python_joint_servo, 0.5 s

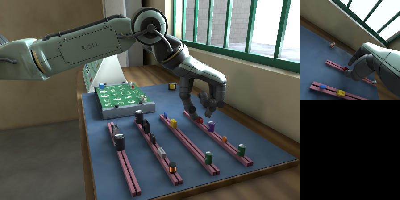R joints 5 28 77 4 -64 -6, 782 -30 54, 8 1 -100, 100 0 8, 8, tips 20 37 148, 21 75 150, 8 53 89, -13 48 79. Torso joints 696. Base. Camera 551 -527 291, 18 92 -35, 98 -19 -2
arm.servo_j([0.092, 0.491, 1.345, 0.077, -1.118, -0.100])
arm.gripper.move(0.008)
arm.move_thumb(0.020, 0.037, 0.148)
arm.move_index(0.021, 0.075, 0.150)
arm.move_middle(0.008, 0.053, 0.089)
arm.move_ring(-0.013, 0.048, 0.079)
torso.move(0.696)
base.move(0.000, 0.000, 0.000)

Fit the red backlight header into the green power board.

arm.servo_j([0.091, 0.488, 1.327, 0.075, -1.097, -0.097])
arm.gripper.move(0.004)
arm.move_thumb(0.020, 0.041, 0.148)
arm.move_index(0.021, 0.071, 0.149)
arm.move_middle(0.008, 0.052, 0.088)
arm.move_ring(-0.013, 0.049, 0.078)
